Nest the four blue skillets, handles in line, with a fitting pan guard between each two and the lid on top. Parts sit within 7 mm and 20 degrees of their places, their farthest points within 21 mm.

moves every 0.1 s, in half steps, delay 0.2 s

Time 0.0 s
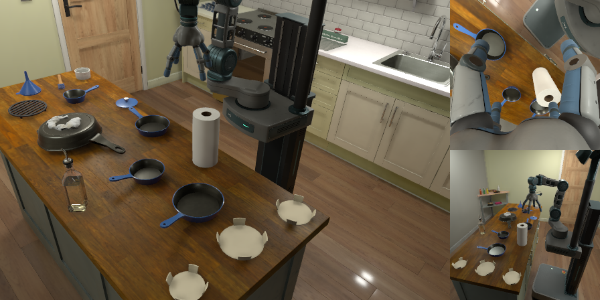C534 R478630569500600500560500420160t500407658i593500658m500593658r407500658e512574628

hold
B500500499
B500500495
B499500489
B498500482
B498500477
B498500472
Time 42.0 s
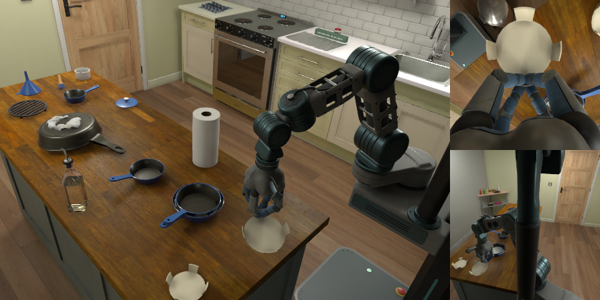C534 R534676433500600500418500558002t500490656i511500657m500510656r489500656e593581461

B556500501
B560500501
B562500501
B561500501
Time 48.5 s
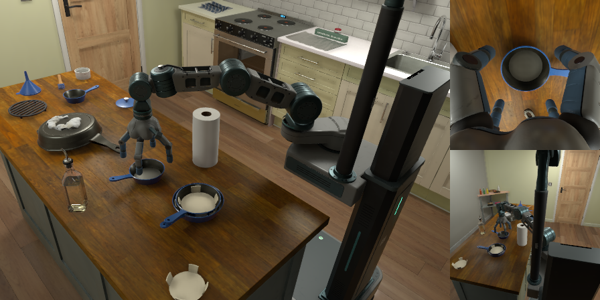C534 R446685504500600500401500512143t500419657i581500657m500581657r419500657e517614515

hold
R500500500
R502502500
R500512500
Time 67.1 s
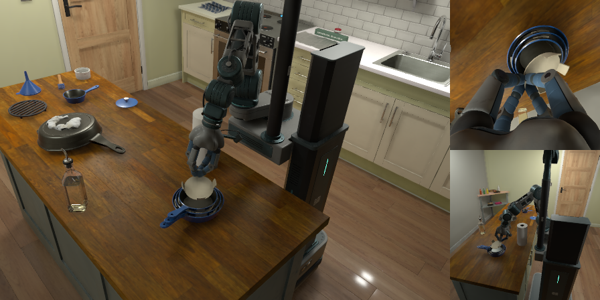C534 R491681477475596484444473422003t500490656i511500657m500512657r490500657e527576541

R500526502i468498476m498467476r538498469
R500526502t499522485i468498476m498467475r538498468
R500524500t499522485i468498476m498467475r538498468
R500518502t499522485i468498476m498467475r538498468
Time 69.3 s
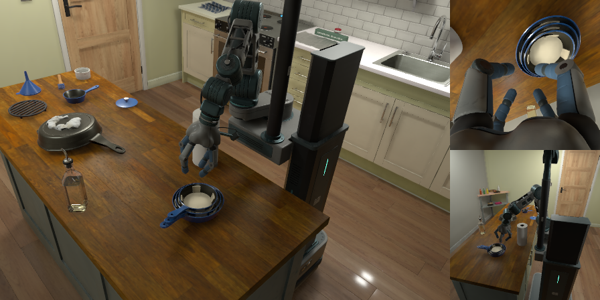C534 R484678486475596487435474429080t500450658i549500658m500549658r451500658e524575548

R405500579498534490500
R403500580498534490500
R403500580498534490500
R403500580498534490500
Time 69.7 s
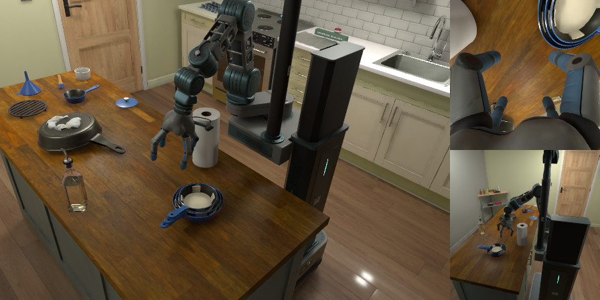C534 R464678503480598491418478448122t500429658i570500658m500570658r429500658e516576555

R403500580497534493500
R406500581497534493500
R408500581498534492500
R408498583500534492500
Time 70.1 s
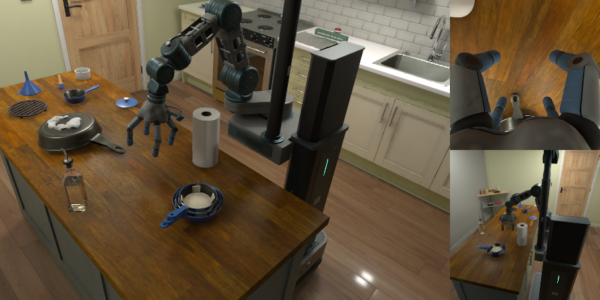C534 R443678521485599494406484471122t500429658i571500658m500571657r429500658e505579561

R414498584500532492500
R426498581500528492500
R442498568501524494500
R460498544501516496500
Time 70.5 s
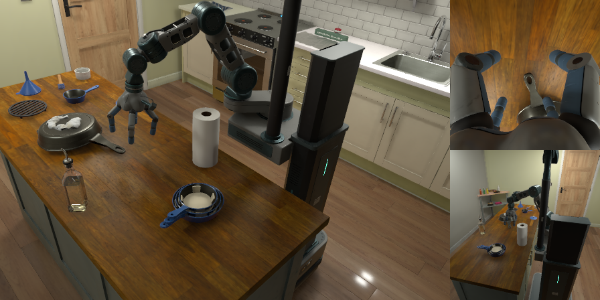C534 R425678539491600497401491494123t500429658i571500658m500571657r429500658e492584566

R476498525502510498500
R490498512
hold
hold
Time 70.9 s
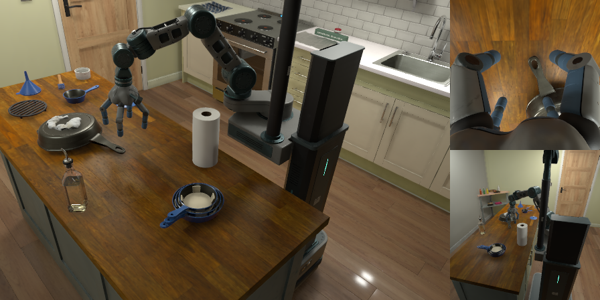C534 R419678546494600498400494503123t500429658i571500658m500571657r429500658e487587568

hold
hold
hold
B504500500
B512500500
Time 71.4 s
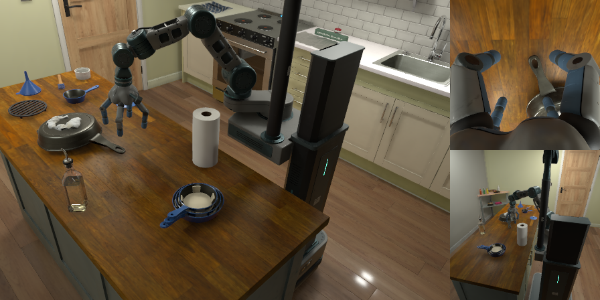C534 R419678546493600498400493503123t500429658i571500658m500571657r429500658e488587568

B522500500
B532500500
B541500500
B549500500
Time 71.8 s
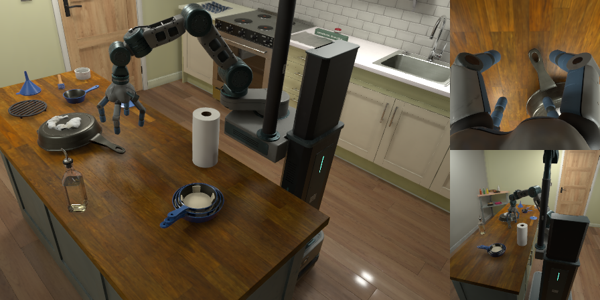C534 R413678552493600498400493503123t500429658i571500658m500571657r429500658e481587574

B556500500
B560500501
B563500501
B565500501
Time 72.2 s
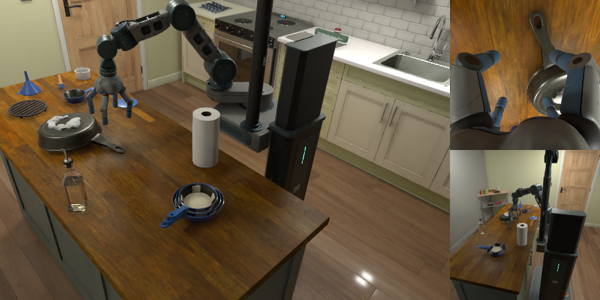C534 R396678570493600498400493503123t500429658i571500658m500571657r429500658e464587592

B565500500
B563500500
B559500500
B553500501
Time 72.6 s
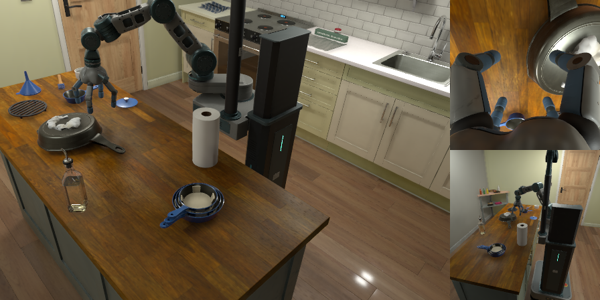C534 R376678591493600498400493503123t500429658i571500658m500571657r429500658e444587613

B546500501
B538500501
B529500500
B518500500
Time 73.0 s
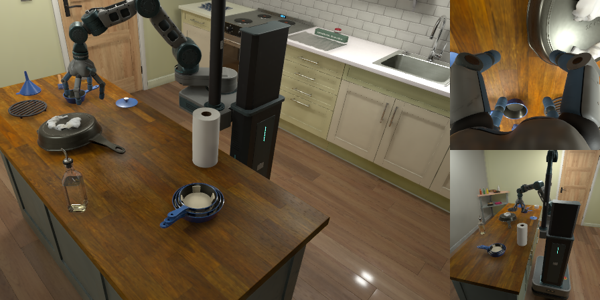C534 R361678606493600498400494502123t500429658i571500658m500571657r429500658e430587628

B508500500
hold
hold
hold
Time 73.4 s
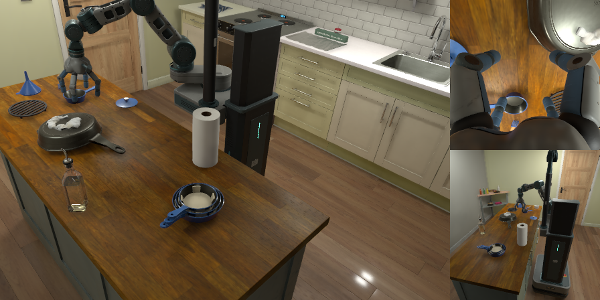C534 R358678609493600498400493502123t500429658i571500658m500571657r429500658e426587631

hold
R496502509
R490504520500502500500
R477508537500504498500
R466510553501504496500
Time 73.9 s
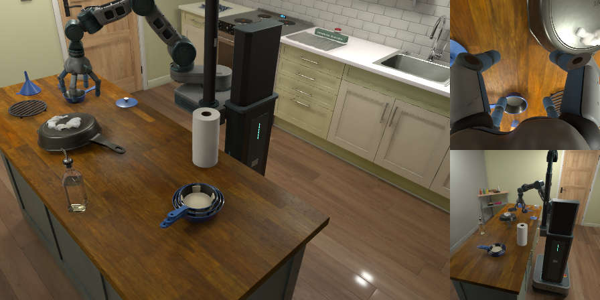C534 R357678610493600498400493502123t500429658i571500658m500571657r429500658e425587632

R455516572501506496500
R449518583501508496500
R446518590501508496500
R448518587501508496500
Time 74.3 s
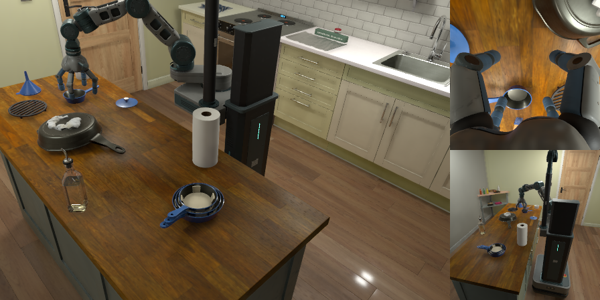C534 R349681623496600499400496506123t500429658i571500658m500571657r429500658e417593638

R454518576
R463514562500504498500
R473508542500504498500
R485506525502504500500
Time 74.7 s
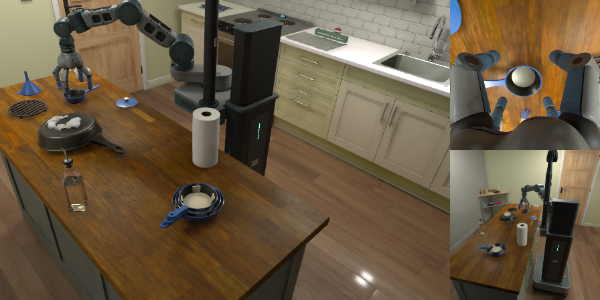C534 R339685640500600500401500511123t500429658i571500658m500571657r429500658e408604646

R494504511
R498500502
hold
hold
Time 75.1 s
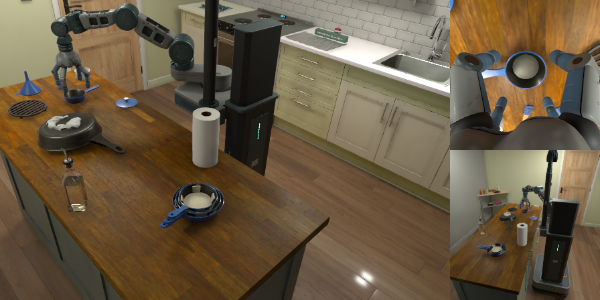C534 R336686646500600500401500513123t500429658i571500658m500571657r429500658e407607648

hold
hold
R500512500
R500526500
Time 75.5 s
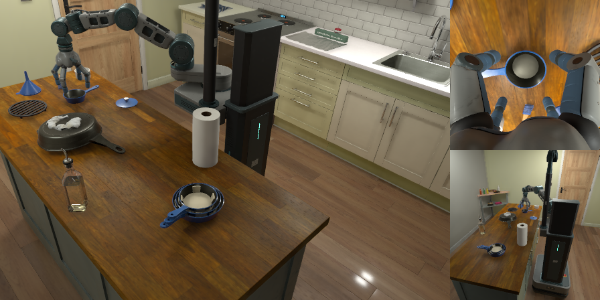C534 R336686645500600500401500513123t500429658i571500658m500571657r429500658e407607647

R500542500
R500550498
R500546498498500500500
R500532498
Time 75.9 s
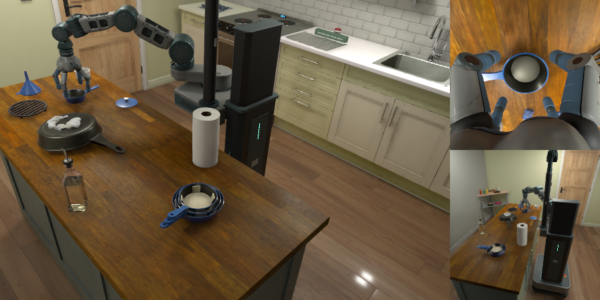C534 R336694645500600500401500513123t500429658i571500658m500571657r429500658e405609647

R500516502
hold
R500500500
Rt500505500i495500500m500494500r506500500
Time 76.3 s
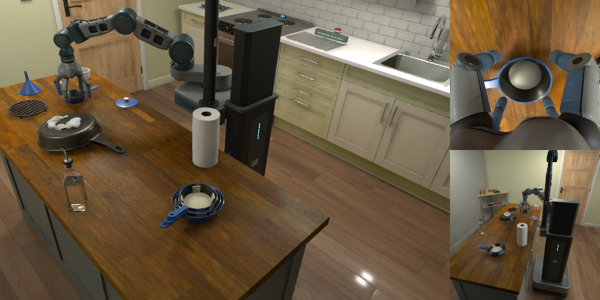C534 R336698645500600499401500513122t500429658i571500658m500571657r429500658e404611648

Rt500512500i489500500m500488500r512500500
Ri489500500m500488500r512500500
Rt500511500i489500500m500488500r512500500
Rt500512500i489500500m500488500r512500500
Rt500500499i494500500m500499500r501500500
Rt500509498i486500498m500484498r515500498
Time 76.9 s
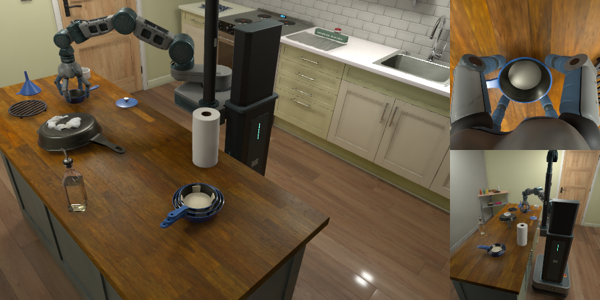C534 R336698645500600499401500513099t500442658i559500658m500559658r441500658e404611648

Rt500520496i470500493m500468493r531500493
Rt500529493i458500488m500456487r544500487
Rt500528494m500457488r542500488
Ri461500489
hold
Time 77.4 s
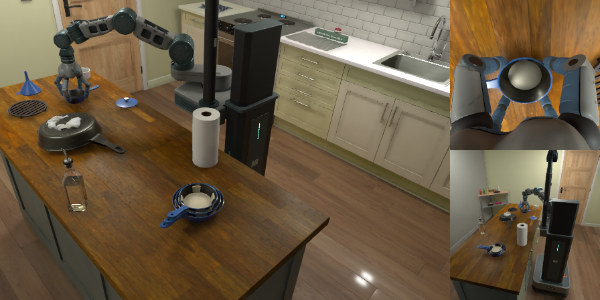C534 R336699645500600499401500513094t500444656i556500657m500557657r443500657e404611648

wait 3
R502494500
hold
R500494500
R500496500
hold
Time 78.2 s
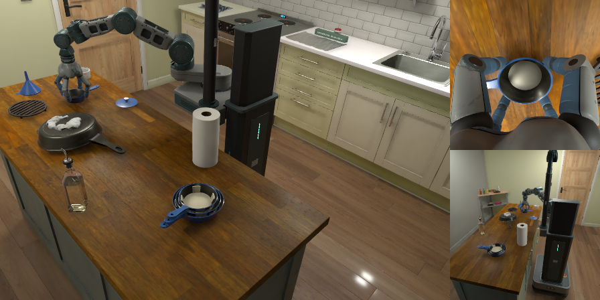C534 R335698645500600499401500513094t500444656i556500657m500557657r443500657e404611648

R502494500
R502482500
R504470499500498500500
R515462491500490500500
R528458478502478500500
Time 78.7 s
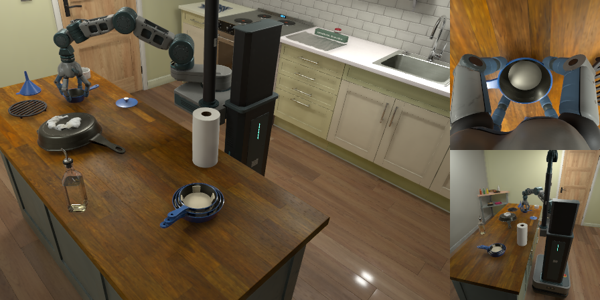C534 R336696645500600499401500513094t500444656i556500657m500557657r443500657e405609648

R552466462502460500500
R571480448500446500500
R586488439500436498500
R591488432500430498500
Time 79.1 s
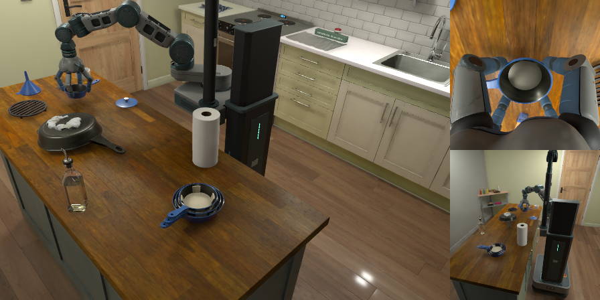C534 R344690639499600500400499491094t500444656i556500657m500557657r443500657e413598645

R592488429502430500500
R593488431502430500500t500526495i461501489m499458488
R593486433500430498500i461501489m499458488
R593486431500430498500i461501489m499458488r542501488
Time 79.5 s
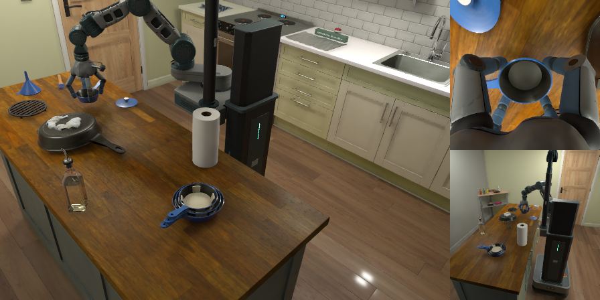C534 R363688624499600500418499442094t500444656i556500657m500557657r443500657e426586640

R593488431502430498500i461501489m499458488r542501488
R593488431502428498500i461501489m499458488r542501488
R591488432500428498500i461501489m498458488r541501488
R591488432500430498500i461501489m498458488r541501488
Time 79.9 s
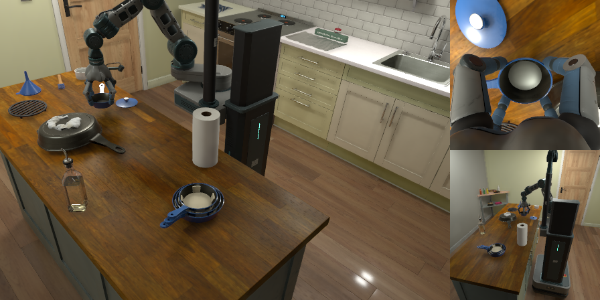C534 R383686609499600500460500408094t500444656i556500657m500557657r443500657e438580636

R592488429500430500500i461501489m498458488r542501488
R592488429500430500500i461501489m498458488r542501488
R590488430500430500500i461501489m498458488r542501488
R588488428502430500500i461501489m498458488r542501488
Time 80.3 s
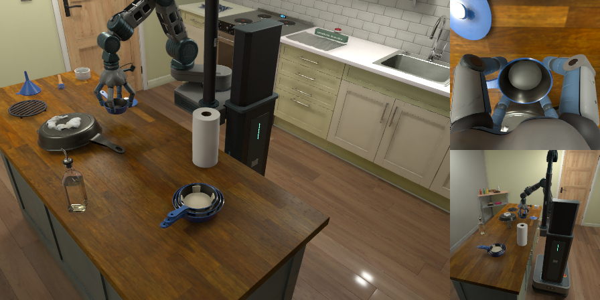C534 R403684593499600500513500401094t500444656i556500657m500557657r443500657e448577633

R578490418502430500500i461501489m498458488r542501488
R563492406500430498500i461501489m498458488r541501488
R547496397500432498500i461501489m498458488r541501488
R536498391500436500500i461501489m498458488r541501488
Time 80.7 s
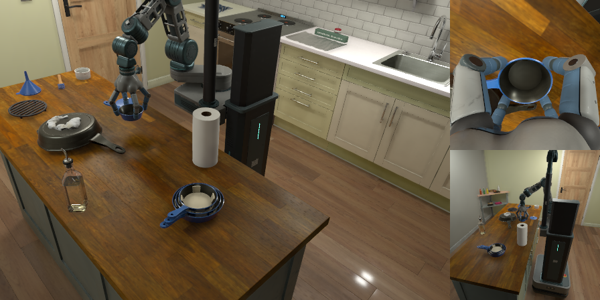C534 R420682576500600500562500421094t500444656i556500657m500557657r443500657e453577625

R532498390498436500500i461501489m498458488r541501488
R532496390498436500500i461501489m498458488r542501488
R530496390498438500500i461501489m498458488r542501488
R530498390498440500500i461501489m498458488r541501488
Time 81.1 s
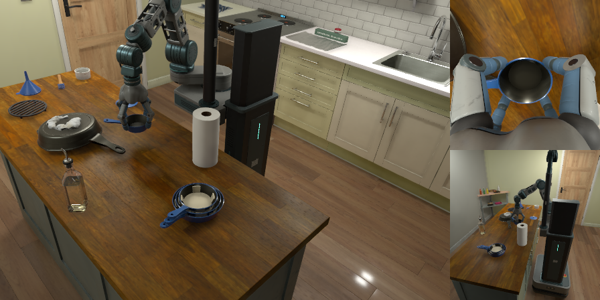C534 R428682553501600500592500461094t500444656i556500657m500557657r443500657e453582608

R528498403498444502500i461501489m498458488r541501488
R523496420498452502500i461501489m498458488r541501488
R516496444498468500500i461501489m498458488r542501488
R508498466498482500500i461501489m498458488r542501488
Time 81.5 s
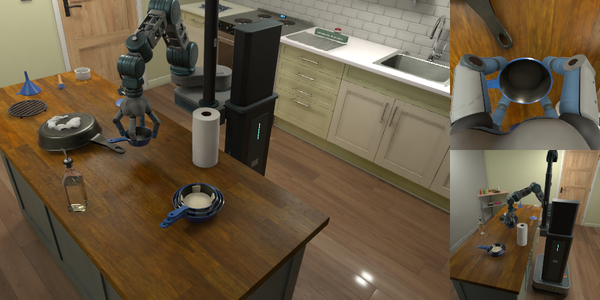C534 R434682530500600501600500504094t500444656i556500657m500557657r443500657e455588592

R503496485498492500500i461501489m498458488r542501488
Ri461501489m497458488r541501488
Ri461501489m497458488r541501488
R500498502i461501489m497458488r542501488
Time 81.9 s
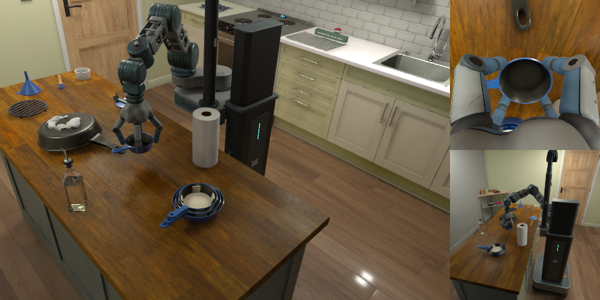C534 R436682524500600500599500517094t500444656i556500657m500557657r443500657e455590588

Ri461501489m497458488r542501488
Ri461501489m497458488r542501488 B494500500
Ri461501489m497458488r541501488 B484500500
Ri461501489m497458488r541501488 B473500501
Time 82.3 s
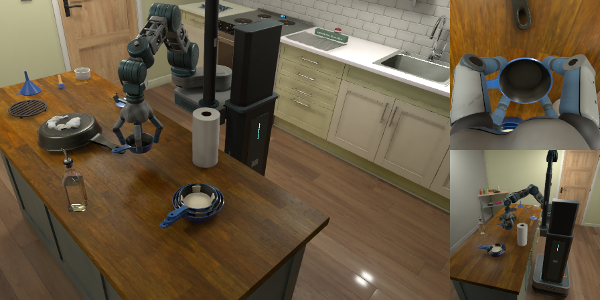C534 R436682524500600500599500517094t500444656i556500657m500557657r443500657e456590588

Ri461501489m497458488r541501488 B463500501
Ri461501489m497458488r541501488 B454500501
Ri461502489m497458488r541501488 B447500501
Ri461502489m497458488r542502488 B442500501
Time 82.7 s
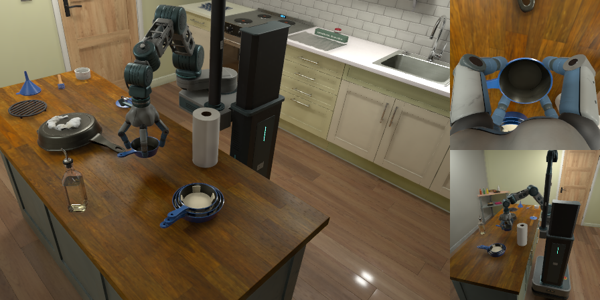C534 R446682514500600500599500517094t500444656i556500657m500557657r443500657e467590576

Ri461502489m497458488r542502488 B438500500
Ri461502489m497458488r542502488 B436500500
Ri461502489m497458488r542502488 B436500501
Ri461502489m497458488r542502488 B438500501
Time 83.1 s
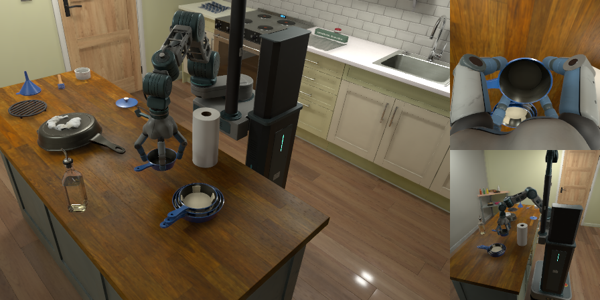C534 R465682494500600500599500517094t500444656i556500657m500557657r443500657e486590556

Ri461502489m497458487r542502487 B443500500
Ri461502489m497458487r542502487 B449500500
Ri461502489m497458487r542502487 B456500500
Ri461502489m497458487r542502487 B466500500
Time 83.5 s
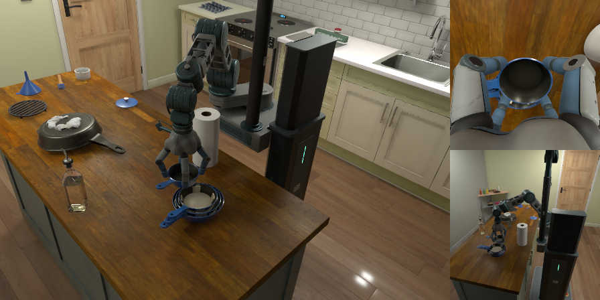C534 R484682475500600500599500517094t500444656i556500657m500557657r443500657e504590538

Ri461502489m497458487r542502487 B476500500
R496496503498500500500i461502489m497458487r542502487 B487500500
R498496502i461502489m497458487r542502487
Ri461502489m497458487r542502487
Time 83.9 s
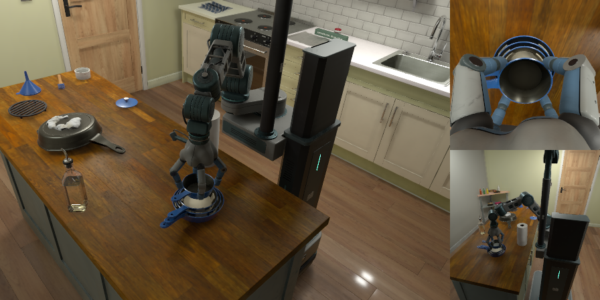C534 R493682465500600500599500517094t500444656i556500657m500557657r443500657e512590529

Ri461502489m497458487r542502487
Ri461502489m497458487r542502487
Ri461502489m497458487r542502487
Ri461502489m497458487r542502487
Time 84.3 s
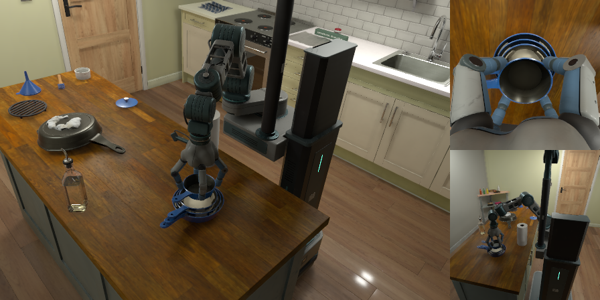C534 R493682465500600500599500517094t500444656i556500657m500557657r443500657e512590530

Ri461502489m497458487r542502487
Ri461502489m497458487r542502487
Ri461502489m496458487r542502487
Ri461502489m496458487r542502487
R500498502i461502489m496458487r542502487
R498508502i461502489m496458487r542502487
R495518505i462502489m496458487r542502487
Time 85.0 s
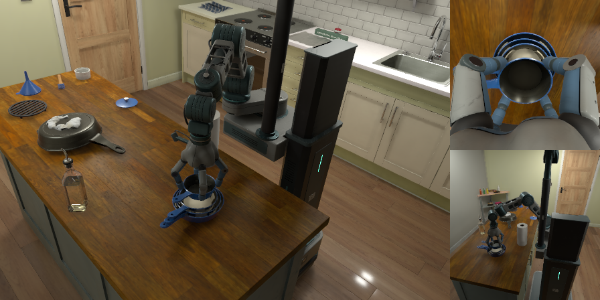C534 R493682465500600500599500517094t500444656i556500657m500557657r443500657e512590530

R494526503i462502489m496458487r542502487
R498528502i462502489m496458487r542502487
R500524500i462502489m496458487r542502487
R500518502i462502489m496458487r542502487
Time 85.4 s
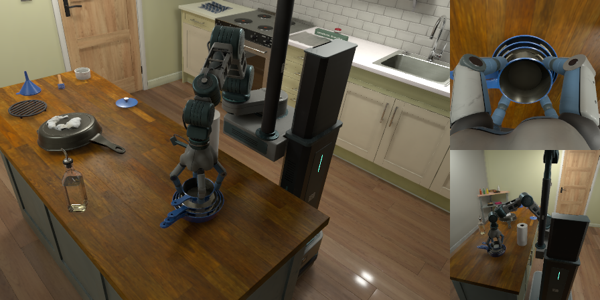C534 R492688466500600500599500517094t500444656i556500657m500557657r443500657e511592529

R500510500i462502489m496458487r542502487
Ri462502489m496458487r542502487
Ri462502489m496457487r542502487
Ri462502489m496457487r542502487
